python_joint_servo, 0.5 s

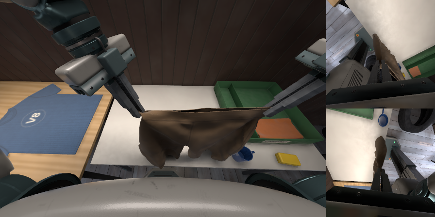R joints 145 79 -111 137 138 -89 -28, 297 -297 476, -13 37 -92, -99 -3 13, 4. L joints 125 39 -88 140 -49 66 161, 296 70 479, -13 -30 -94, 89 -45 2, 9. Torso joints 794. Base. Head 0 54. Camera 127 -2 729, 58 0 -82, 0 -100 0
right.servo_j([2.527, 1.386, -1.937, 2.392, 2.413, -1.562, -0.491])
right.gripper.move(0.004)
left.servo_j([2.189, 0.689, -1.532, 2.446, -0.851, 1.156, 2.815])
left.gripper.move(0.009)
torso.move(0.794)
base.move(0.000, 0.000, 0.000)
head.move(-0.001, 0.950)

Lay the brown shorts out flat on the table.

right.servo_j([2.438, 1.380, -2.050, 2.375, 2.270, -1.478, -0.578])
right.gripper.move(0.006)
left.servo_j([2.081, 0.676, -1.628, 2.431, -1.010, 1.124, 2.787])
left.gripper.move(0.005)
base.move(0.000, 0.000, 0.001)
